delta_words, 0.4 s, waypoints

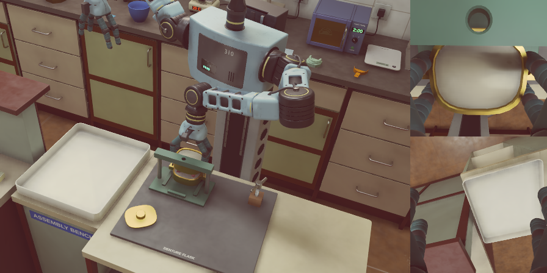R -296 659 1287, 0 100 0, 80 0 -60, 112, tips 19 -66 131, 19 66 131, -19 66 131, -19 -66 131. L 14 938 1032, -8 98 -21, -94 0 35, 83, tips 19 49 131, 19 -50 132, -19 -50 132, -19 49 132. Base. Camera 1036, 4 63 77, 100 -7 0

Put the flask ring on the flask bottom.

R away 1 L left 2 near 2 tipaway 0 close 15t500467497i500553488m500551489r500449489
